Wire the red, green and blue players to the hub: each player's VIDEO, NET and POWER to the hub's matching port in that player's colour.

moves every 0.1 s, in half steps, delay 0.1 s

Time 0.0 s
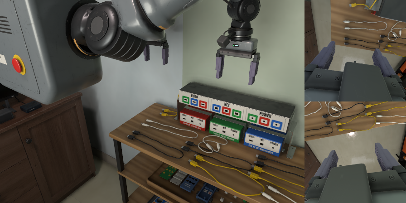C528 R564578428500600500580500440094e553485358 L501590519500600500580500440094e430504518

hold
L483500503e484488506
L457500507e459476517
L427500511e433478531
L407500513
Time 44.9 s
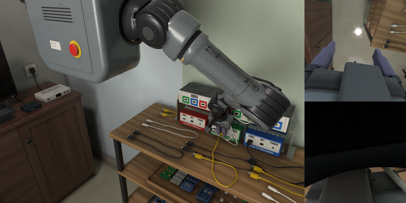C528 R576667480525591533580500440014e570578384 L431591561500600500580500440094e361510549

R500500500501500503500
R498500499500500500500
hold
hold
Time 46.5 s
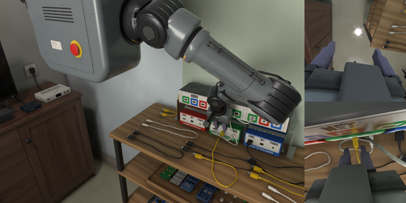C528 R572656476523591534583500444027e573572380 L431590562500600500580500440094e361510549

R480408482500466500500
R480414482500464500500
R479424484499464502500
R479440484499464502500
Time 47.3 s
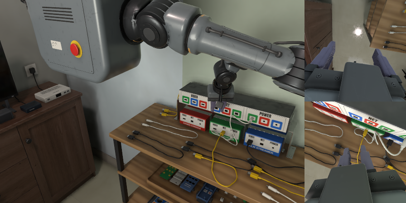C528 R562627467503591541600500494027e579549369 L431590562500600500580500440094e361510549

R478496481500464500500
R478498481502464501500
R480500482500462500500
R480502480500464500500
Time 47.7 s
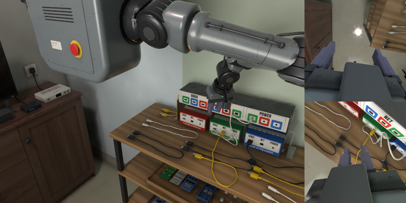C528 R558626463491591540598500521027e579544365 L431590562500600500580500440094e361510549

R480506482500464500500
R479514479499464502500
R479524479499464502500
R479538479500464500500
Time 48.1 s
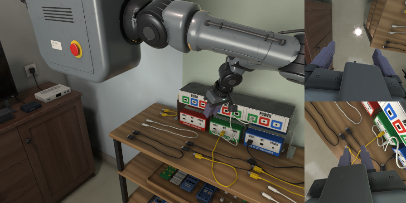C528 R553629459480591536588500548027e579542364 L431590562500600500580500440094e361510549

R479552479500464500500
R479566479500464500500
R480580480500464500500
R480590480500464500500
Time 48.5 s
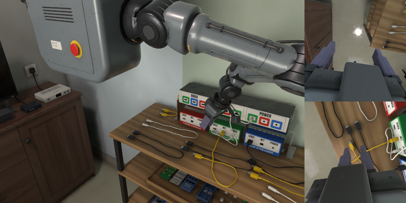C528 R548641454471591529571500570027e578548366 L431590562500600500580500440094e361510549

R481592478501466498500e491552525
R486578483501474498500
R492554490501482498500
R494528493500490500500
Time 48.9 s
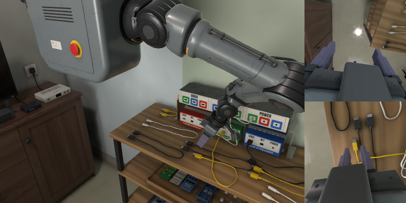C528 R545659451466591523554500584027e576559370 L431590562500600500580500440094e361510549

hold
hold
hold
R497522503498502499494
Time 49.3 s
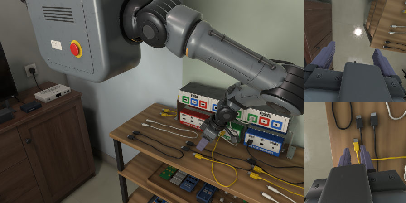C528 R544662450465591521551500586027e575561371 L431590562500600500580500440094e361510549

R495544506498506499500
R493548506500506500500
R497542503501504498500
R499534497
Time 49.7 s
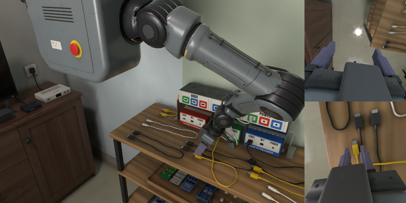C528 R543670451466591522554500584021e574566373 L431590562500600500580500440094e361510549

R495524496500500500497
R498516495
R497510497
hold
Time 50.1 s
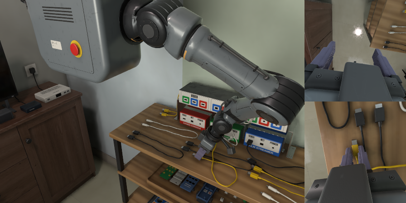C528 R543675450466591522554500584018e572569373 L431590562500600500580500440094e361510549

hold
hold
R501500498500500500482
hold
hold
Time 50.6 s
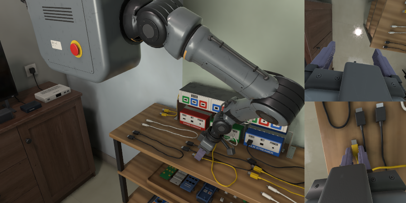C528 R543675450466591522554500584018e572569373 L431590562500600500580500440094e361510549

hold
hold
hold
R500486500
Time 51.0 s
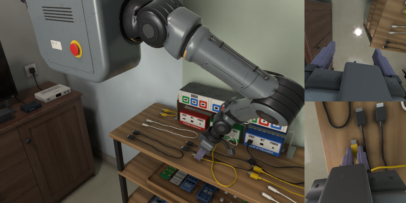C528 R543675450466591522554500584014e572569373 L431590562500600500580500440094e361510549

R500458500
R504432502500506500500
R510418502500516500500
R514422504500526500500
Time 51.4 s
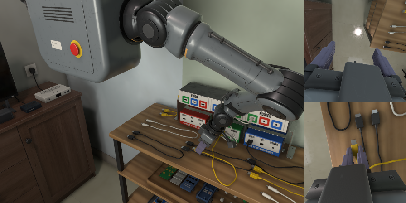C528 R543665450467592523558500582014e574564371 L431590562500600500580500440094e361510549

R516436503499532502500
R518448504499536502500
R520452505500538500500
R522452505501538498500
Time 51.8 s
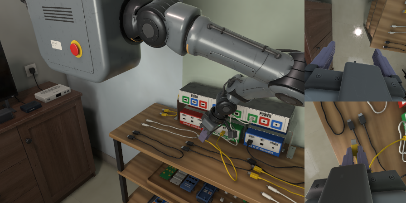C528 R547651451474592530576500565014e576553365 L431590562500600500580500440094e361510549

R523452504500538500500
R523452504500538500500
R522454505500538500500
R524458506500538500500
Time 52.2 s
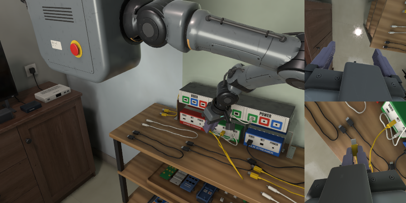C528 R552640452484592537592500540014e577542362 L431590562500600500580500440094e361510549

R528464511500538500500
R531472514500536500500
R532478517500536500500
R534484517500538500500
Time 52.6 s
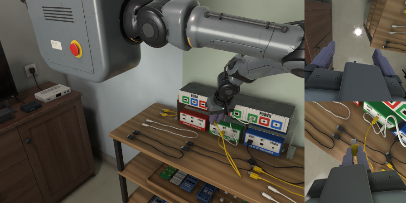C528 R558633454495592540599500513014e577536360 L431590562500600500580500440094e361510549

R537490521500538500500
R539494524501538498500
R540496527501538498500
R540500527500538500500
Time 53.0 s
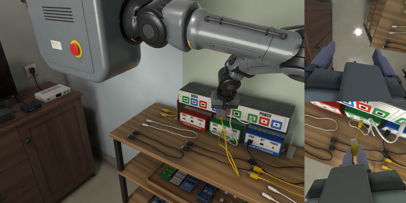C528 R566631459507591540599500483014e578539362 L431590562500600500580500440094e361510549

R541500525500538500500
R541498525500538500500
R541500525500538500500
R539508524498534499500
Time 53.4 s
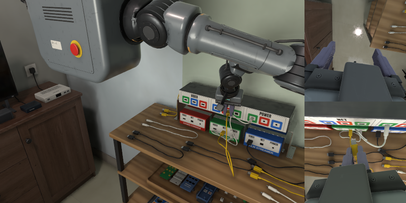C528 R575631465518591536590500456014e579548367 L431590562500600500580500440094e361510549

R534522522498530499500
R524534515501520498500
R512540508501510498500
R504532502
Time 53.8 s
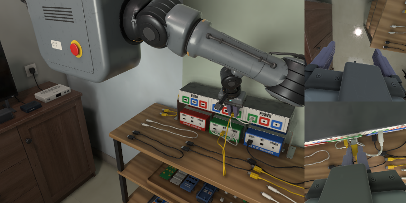C528 R582636469525591532580500440014e578557373 L431590562500600500580500440094e361510549

hold
R500502500
hold
R500500500
R503500503
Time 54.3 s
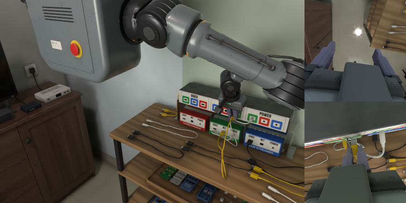C528 R582639469525591532579499439014e578559374 L431590562500600500580500440094e361510549

R507500510499498502500e505498509
R509498515502498501500
R510496516
R509496515503500499500
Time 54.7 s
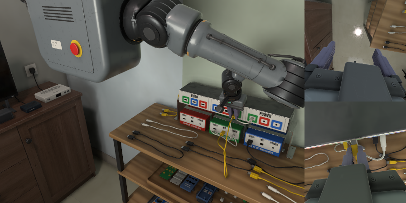C528 R583639471524591533580500440014e578559375 L431590562500600500580500440094e361510549

R512494517503500497500
R515494520504500495500
R516492523
R519490526506500496500
